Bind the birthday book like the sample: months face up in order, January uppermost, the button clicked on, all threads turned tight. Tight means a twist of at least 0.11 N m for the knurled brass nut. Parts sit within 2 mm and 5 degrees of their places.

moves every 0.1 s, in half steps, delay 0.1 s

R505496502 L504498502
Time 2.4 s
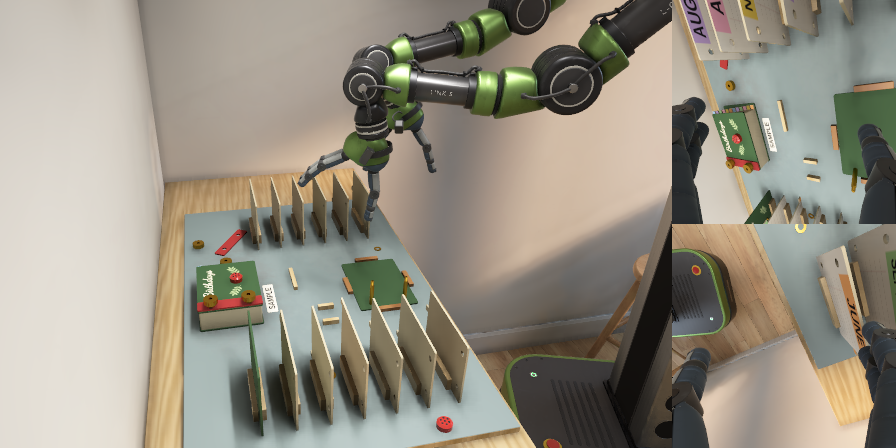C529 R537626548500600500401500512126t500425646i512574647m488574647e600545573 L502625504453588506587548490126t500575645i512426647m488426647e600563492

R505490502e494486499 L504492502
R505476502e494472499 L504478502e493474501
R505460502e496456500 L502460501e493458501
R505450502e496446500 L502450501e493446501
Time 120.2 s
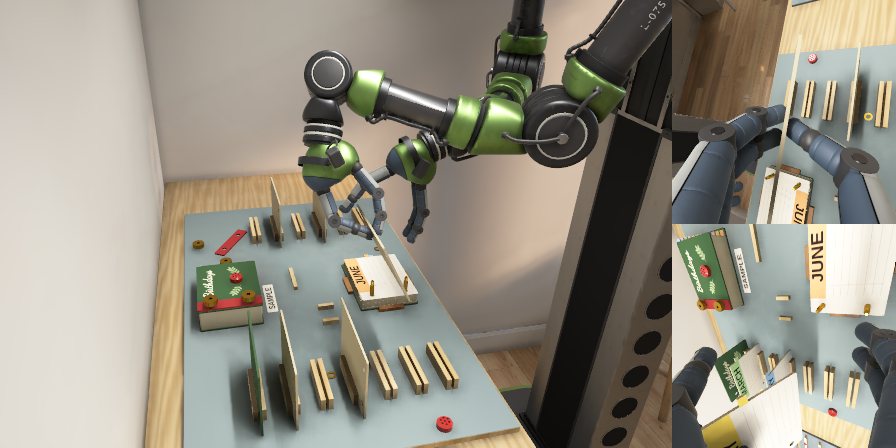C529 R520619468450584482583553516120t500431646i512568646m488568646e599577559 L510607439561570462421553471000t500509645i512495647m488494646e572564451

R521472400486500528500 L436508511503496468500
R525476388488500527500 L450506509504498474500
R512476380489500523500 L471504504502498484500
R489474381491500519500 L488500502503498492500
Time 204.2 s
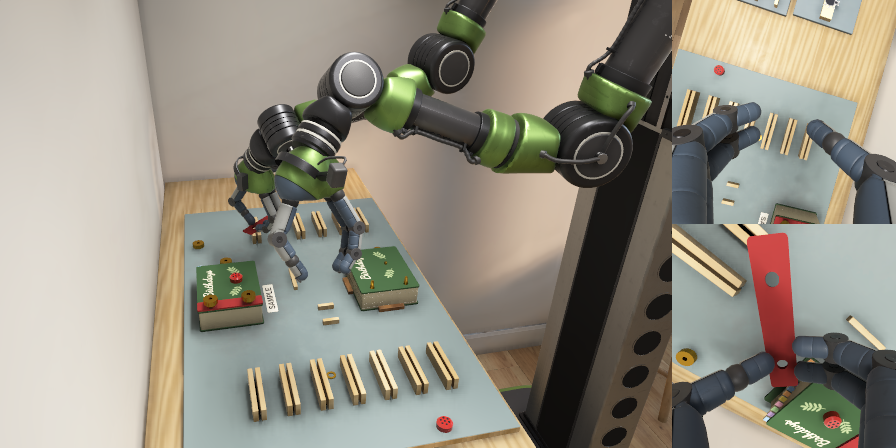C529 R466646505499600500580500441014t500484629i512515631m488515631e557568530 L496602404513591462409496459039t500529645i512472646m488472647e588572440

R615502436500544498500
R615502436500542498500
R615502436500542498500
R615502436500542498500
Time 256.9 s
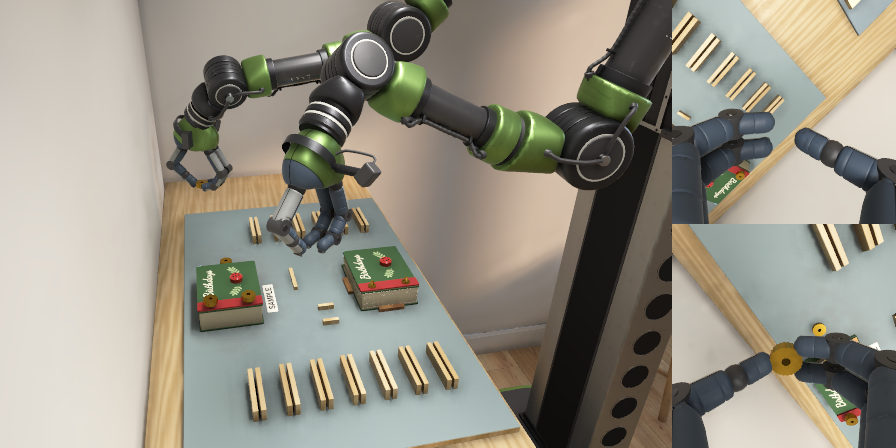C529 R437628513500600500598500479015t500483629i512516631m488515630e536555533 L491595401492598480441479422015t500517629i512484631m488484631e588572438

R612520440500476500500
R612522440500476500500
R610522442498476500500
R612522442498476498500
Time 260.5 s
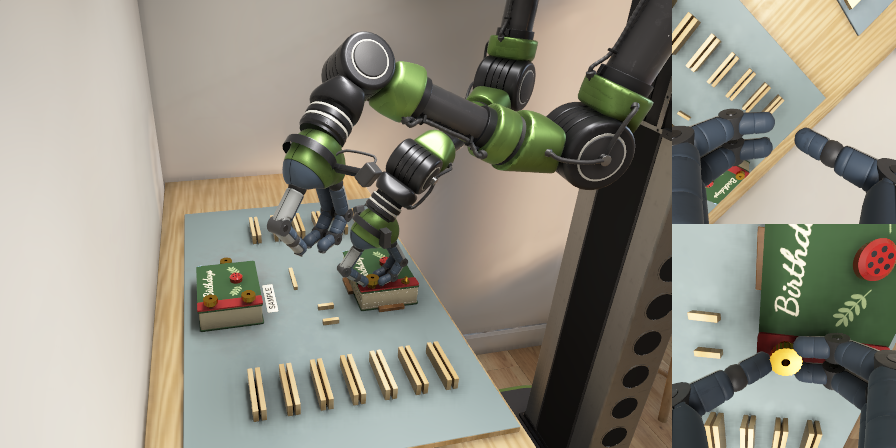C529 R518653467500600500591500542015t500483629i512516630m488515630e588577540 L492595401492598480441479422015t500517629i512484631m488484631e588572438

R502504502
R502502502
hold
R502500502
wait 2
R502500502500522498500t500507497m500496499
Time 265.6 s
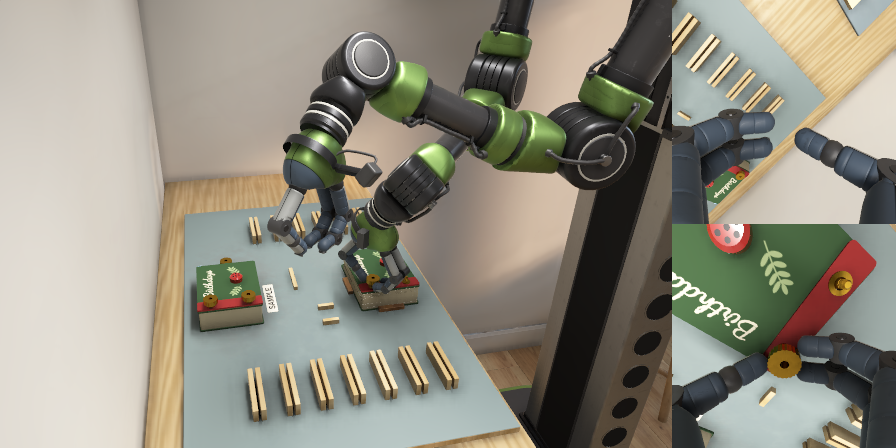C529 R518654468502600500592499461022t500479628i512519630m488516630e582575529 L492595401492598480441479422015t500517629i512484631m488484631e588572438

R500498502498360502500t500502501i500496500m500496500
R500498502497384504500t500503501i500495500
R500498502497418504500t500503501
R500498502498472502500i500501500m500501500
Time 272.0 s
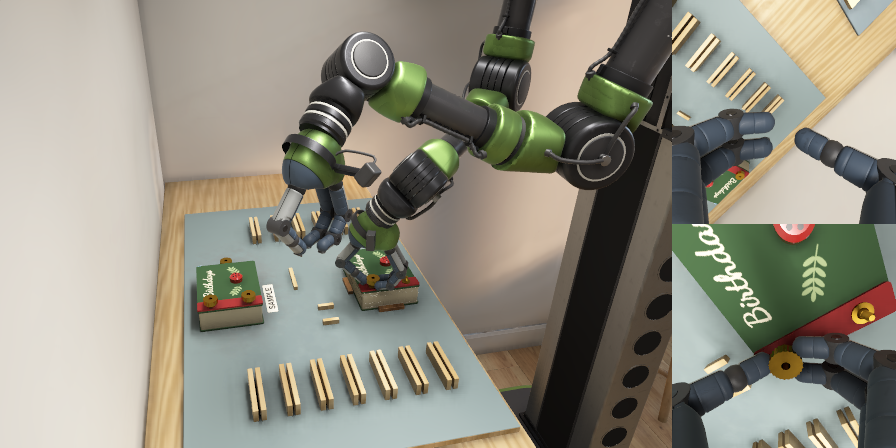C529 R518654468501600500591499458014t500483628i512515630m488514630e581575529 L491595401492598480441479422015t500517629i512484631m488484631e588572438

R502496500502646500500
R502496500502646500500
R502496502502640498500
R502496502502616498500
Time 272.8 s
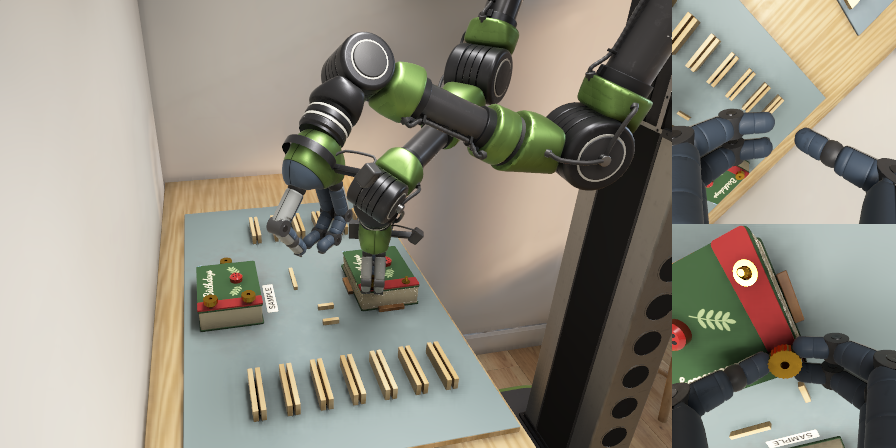C529 R518654468500600500498500400016t500482629i512516630m488514630e568567514 L491595401492598480441479422015t500517629i512484631m488484631e588572438

R502498500498386500500t500498500i500503500m500503500
R502498502500364500500
R500498502500356502500t500500499
R502498502500356502500t500500499
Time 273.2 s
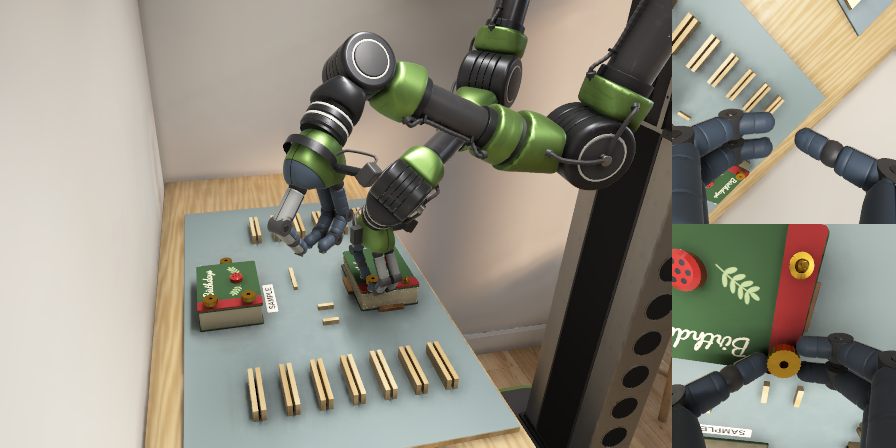C529 R518654468501600499567499425021t500480629i512518630m488517630e577572523 L492595401492598480441479422015t500517629i512484631m488484631e588572438

R502498502500356502500
R502498502500356502500m500502500
R502500502498360502500t500503501i500496500m500496500
R500498502498384502500m500495500
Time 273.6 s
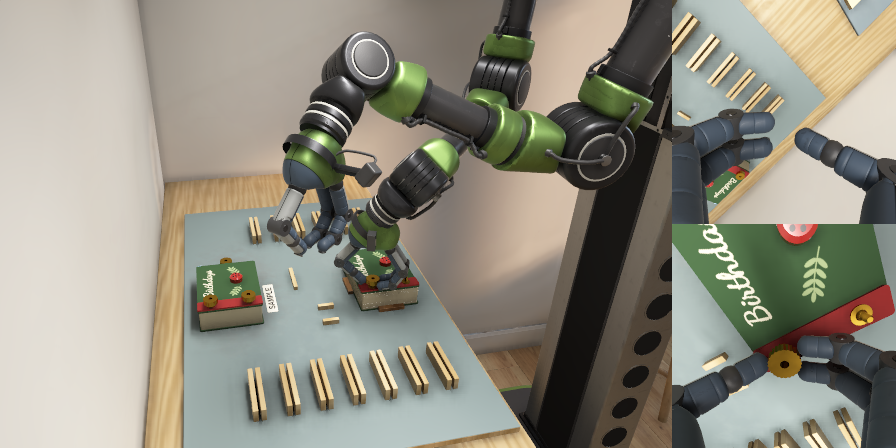C529 R518654468502600501600498504021t500480628i512518630m488518630e585576536 L491595401492598480441479422015t500517629i512484631m488484631e588572438

R500498502495418503500t500503501i500496500
R500498502498472502500t500499500i500500501m500500499
R502500500498522500500t500504498i500497499m500497498
R502500500500576498500t500508495i500494497m500494496
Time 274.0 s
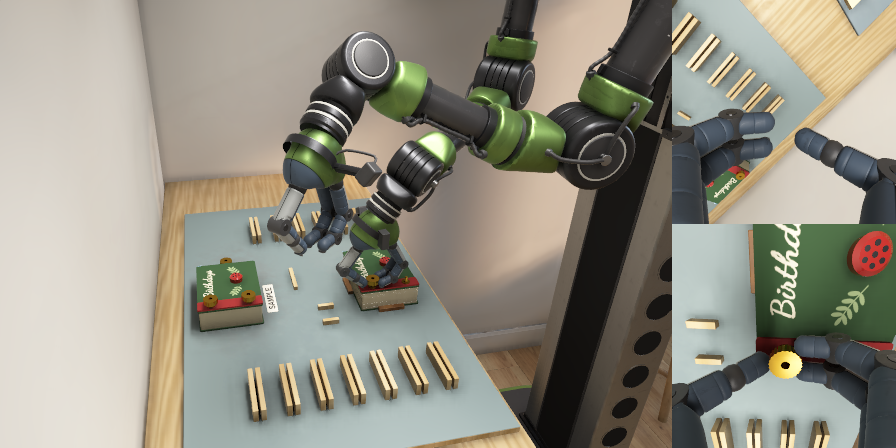C529 R518653468501600500595499531018t500481629i512516631m488515631e587577539 L492595401492598480441479422015t500517629i512484631m488484631e588572438

R502500502500614500500i500495497m500494497
R502498502502636502500
R500498502502644502500t500508496i500495497m500494497
R502496500502646500500m500493497
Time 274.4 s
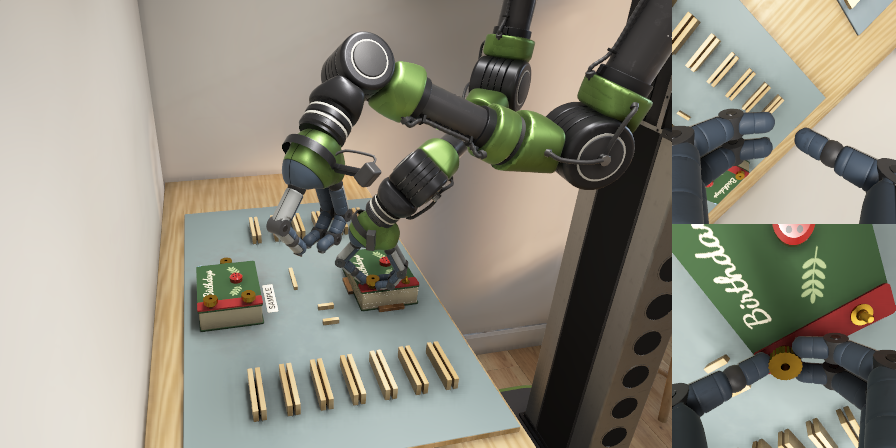C529 R518654468501600499591499458015t500483628i512515630m488515630e582575530 L491595401492598480441479422015t500517629i512484631m488484631e588572438

R502496500502646500500t500509495i500494497
R502496500502646498500i500493497m500492496
R502496502502642498500m500492497
R502496502504618499500
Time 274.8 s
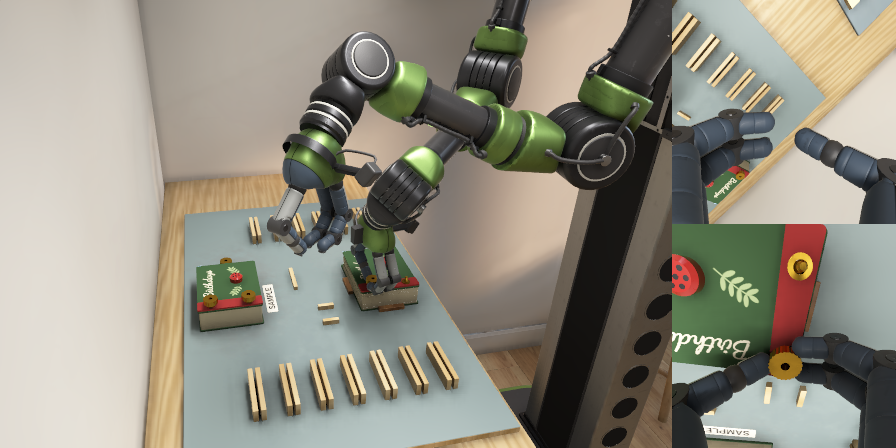C529 R518654468500600498525498403015t500483628i512515629m488514630e572569518 L491595401492598480441479422015t500517629i512484631m488484631e588572438

R502496502504584499500t500507497i500495498m500494498
R502496502502528498500t500502499i500498499m500498499
R502496500500478498500t500499500i500501500m500501500
R502498500498424500500t500498500i500502500m500502500
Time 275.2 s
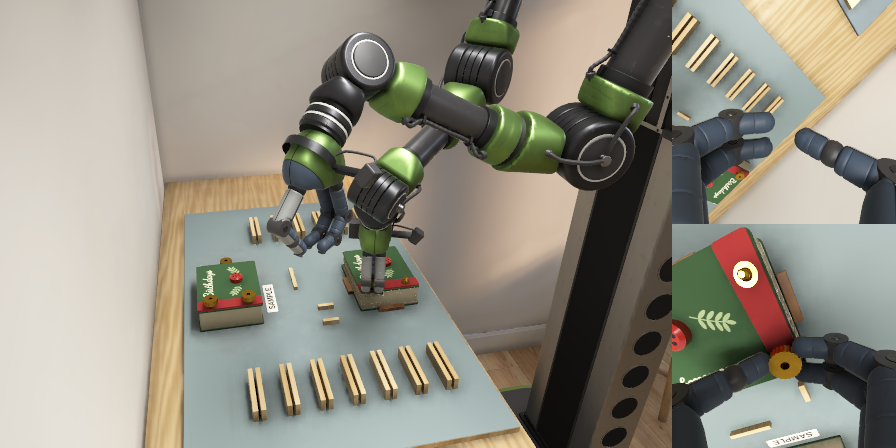C529 R518654468500600500498500400017t500482629i512515630m488515630e568567514 L491595401492598480441479422015t500517629i512484631m488484631e588572438

R502498500498386500500i500502500m500502500
R502498502500364500500t500499499
R500498502500356500500
R502498502500354502500
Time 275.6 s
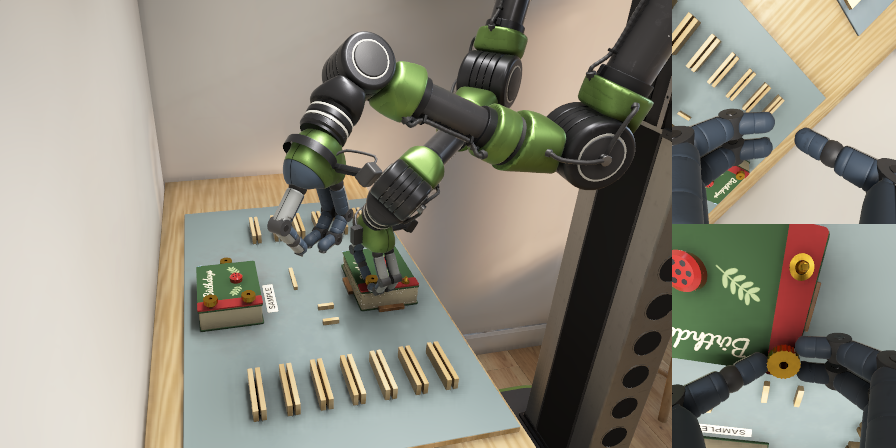C529 R518654468501600499566499425021t500479628i512517630m488517630e577572523 L492595401492598480441479422015t500517629i512484631m488484631e588572438

R502498502500354502500
R504498503500356502500
R502500502498360502500t500498501i500497500m500496500
R500498502498384502500i500496500m500495500
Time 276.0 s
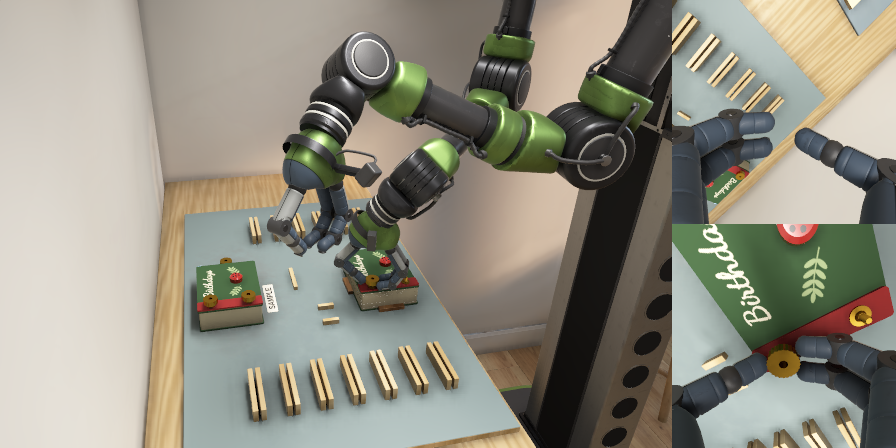C529 R519654468502600501600498504021t500479628i512517630m488516630e585576536 L491595401492598480441479422015t500517629i512484631m488484631e588572438

R500498502497414504500
R500498502497452504500t500499501i500501501m500500499
R500498502498478502500t500504499i500498499m500498498
R500500502t500508496i500495497m500495497
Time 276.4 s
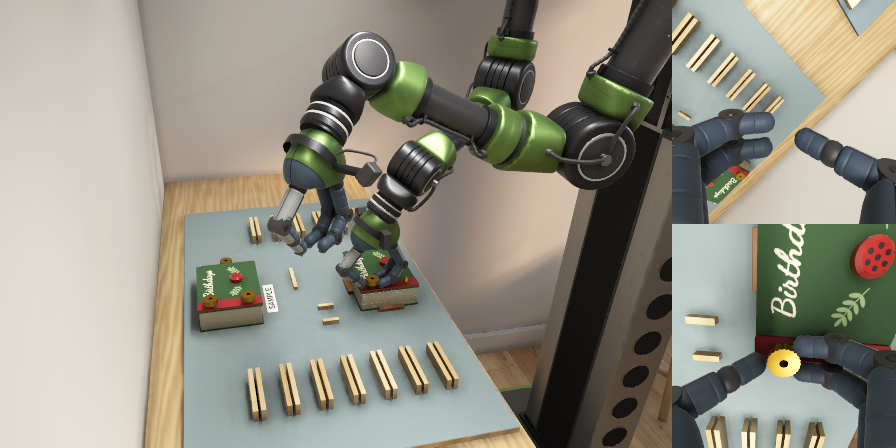C529 R518653468499600500591500542020t500478629i512516631m488514630e588577540 L492595401492598480441479422015t500517629i512484631m488484631e588572438

R500500502t500511494i500492496m500492496
hold
R500498502500506498500i500491496m500492496
R502498502500522498500t500507497
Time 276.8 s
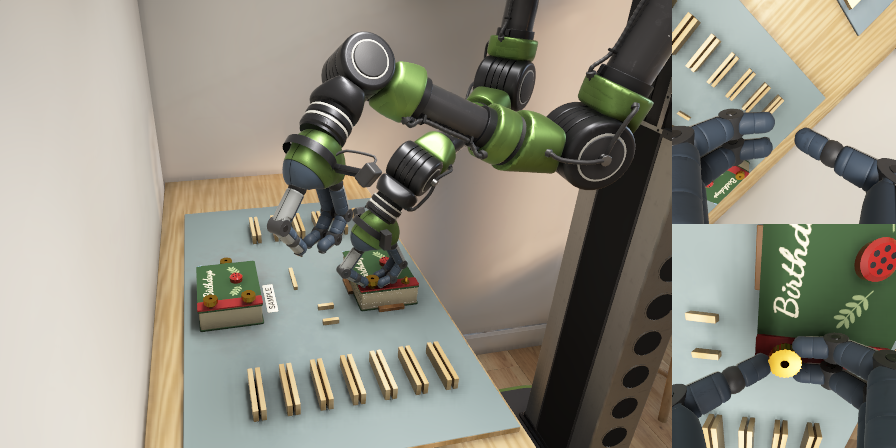C529 R518654468500600500591500542015t500482627i512515630m488513630e588577540 L492595401492598480441479422015t500517629i512484631m488484631e588572438

R502498502500546498500m500492496
R501500504500584498500i500492497
R501500504500616500500t500504499i500495498m500495498
R502498502502638500500
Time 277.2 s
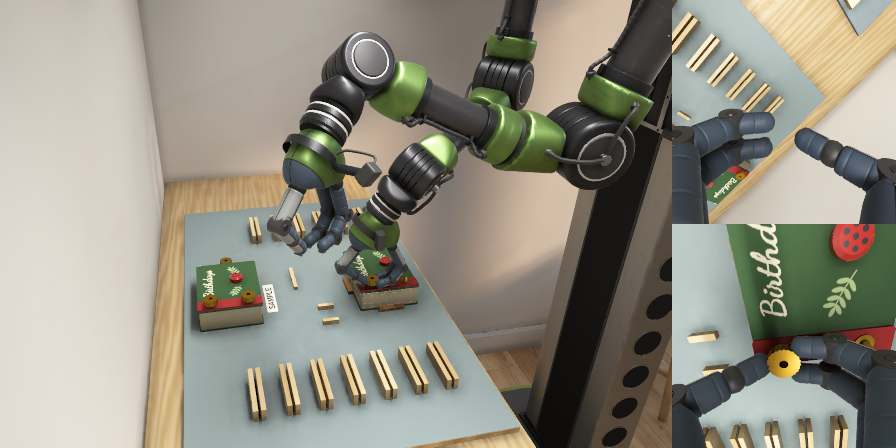C529 R518654468501600499600499501014t500482627i512514630m488512630e585576536 L491595401492598480441479422015t500517629i512484631m488484631e588572438

R502498502502644500500
R502498502502646500500t500506497i500494498m500494497
R502498502502646500500t500508496i500494497
R502498502502646500500t500509496i500493497m500493497
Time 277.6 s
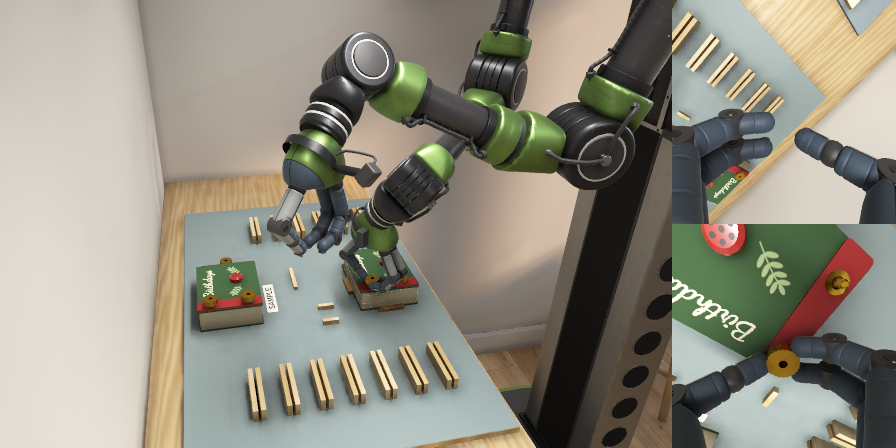C529 R518654468501600499564499423014t500481628i512514630m488512630e577572523 L491595401492598480441479422015t500517629i512484631m488484631e588572438

R502498502502640500500m500493496
R502498502502616500500
R502498502502582498500t500505498i500496498m500496498
R502498502502528498500t500502499i500498499m500498499
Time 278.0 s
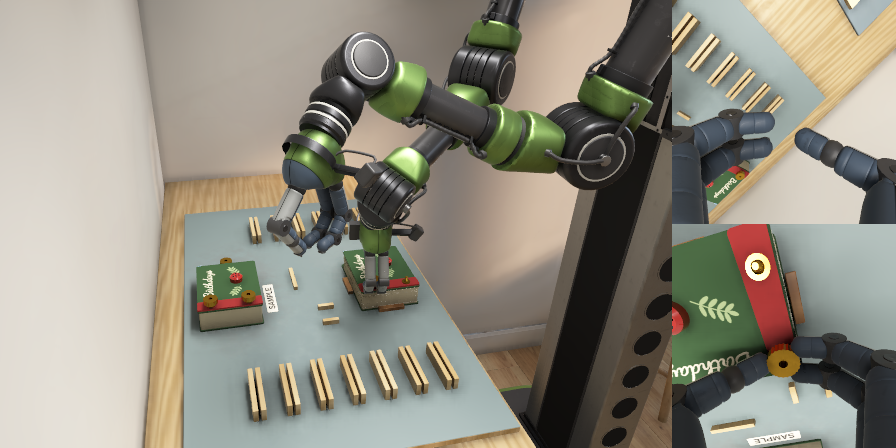C529 R518654468500600499496499400014t500482628i512514630m488512630e568567514 L491595401492598480441479422015t500517629i512484631m488484631e588572438

R502498502500476500500t500499500i500501500m500501500
R502498502500424500500t500498500i500502500m500502500
R502498502498386500500t500498500i500502500m500503500
R502500502500364500500
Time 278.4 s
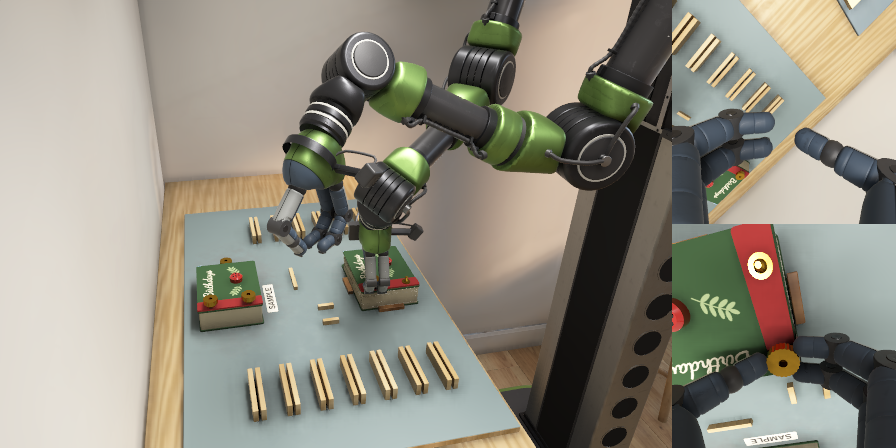C529 R518654468501600499528499404019t500479628i512516630m488514630e572569517 L492595401492598480441479422015t500517629i512484631m488484631e588572438

R502498502500356502500i500501500
R502498502500354502500
R500498502498354502500t500501500i500502500m500502500
R500498502498354502500t500502500i500503500m500503500
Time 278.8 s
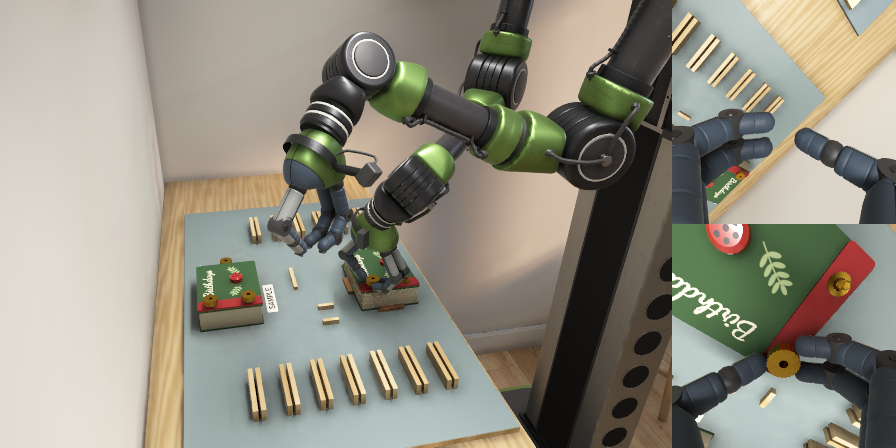C529 R519654468502600500592498461021t500479628i512517630m488515630e581575529 L492595401492598480441479422015t500517629i512484631m488484631e588572438

R500498502497358504500t500502501i500496500m500496500
R500496502495382503500t500503501
R498496500495418503500t500498501
R498498500497472504500t500499501i500499500m500499500
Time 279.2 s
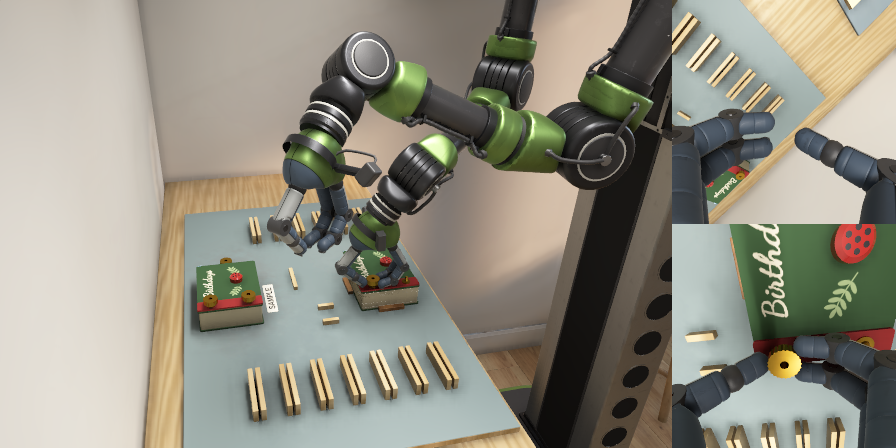C529 R519654468501600501594499533017t500480629i512515631m488514631e587577539 L492595401492598480441479422015t500517629i512484631m488484631e588572438

R500498500498524502500t500504498i500497498m500498498
R502500500500576500500t500509496i500494497m500495497
R500500500500614500500t500512494i500492496m500492496
R500498500500636500500t500510494
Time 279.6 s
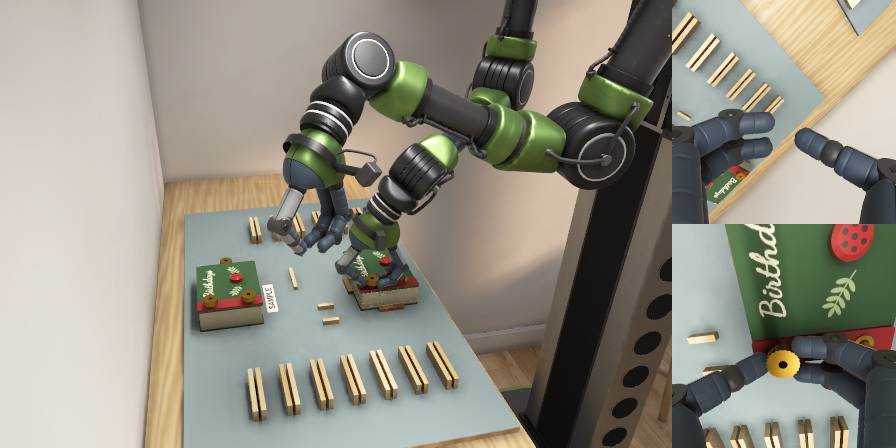C529 R518654468501600500600499501015t500482628i512514630m488513630e585576536 L491595401492598480441479422015t500517629i512484631m488484631e588572438

R500496502500644502500t500510494i500492496m500492496
R502496502502646500500t500510495
R502496502502646500500
R502496502502646500500
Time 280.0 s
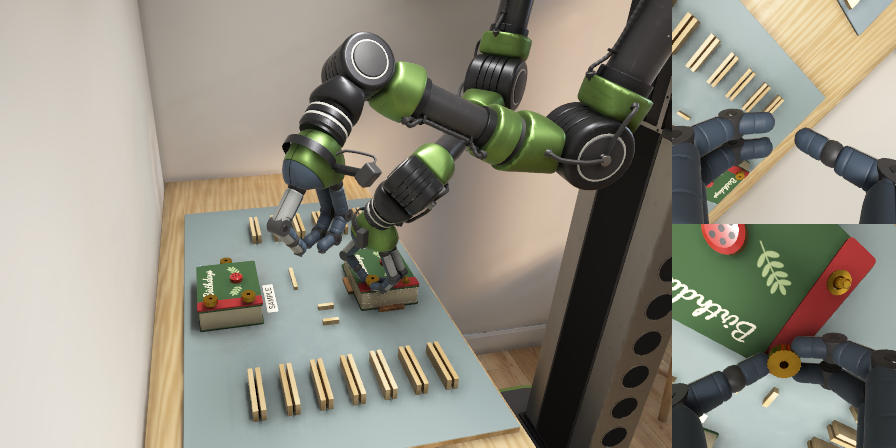C529 R518654468501600499564499423014t500482628i512514630m488512630e577572523 L491595401492598480441479422015t500517629i512484631m488484631e588572438

R502496502502640500500
R502496502502616498500
R502496502502582498500t500507496i500494497m500494497
R502496502502528498500t500502499i500498499m500498499
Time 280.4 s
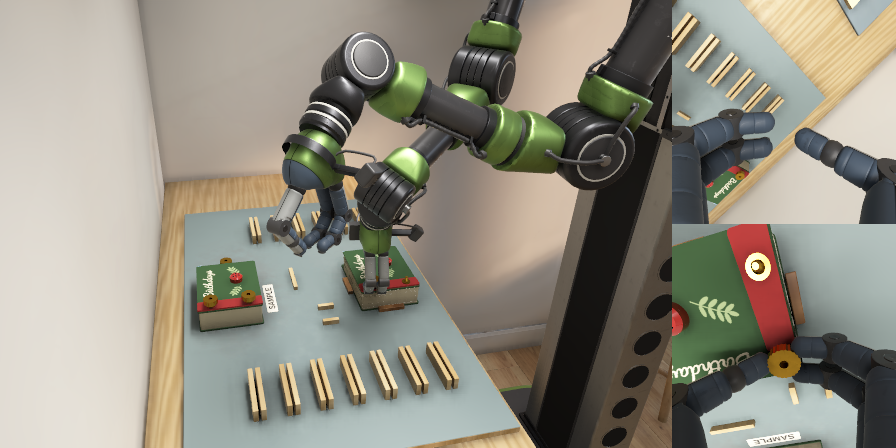C529 R518654468500600499496499400014t500482628i512514630m488512630e568567514 L491595401492598480441479422015t500517629i512484631m488484631e588572438

R502496502500478500500t500499500i500501500m500501500
R502498502500424500500t500498500i500502500m500502500
R502498502498386500500t500498500i500503500m500503500
R502498502500364502500
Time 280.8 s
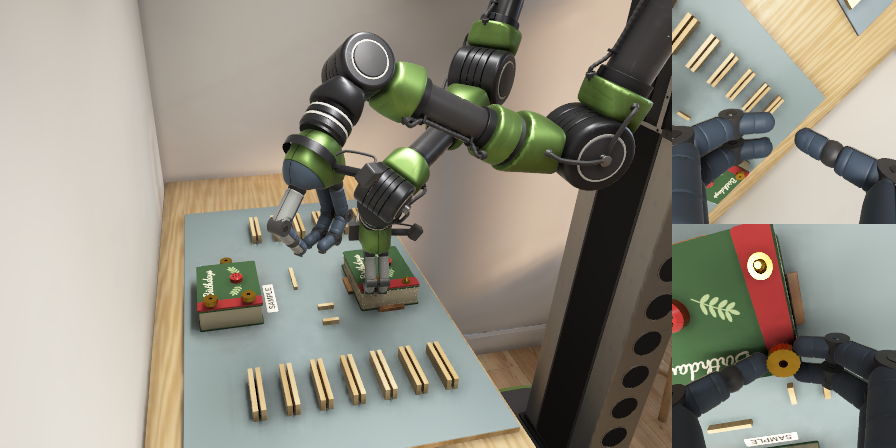C529 R518654468501600499529499404019t500479629i512517630m488514630e572569517 L492595401492598480441479422015t500517629i512484631m488484631e588572438

R502498502500356502500
R502498502500354502500t500501500
R502498502500354502500i500502500m500504500
R502498502498354502500
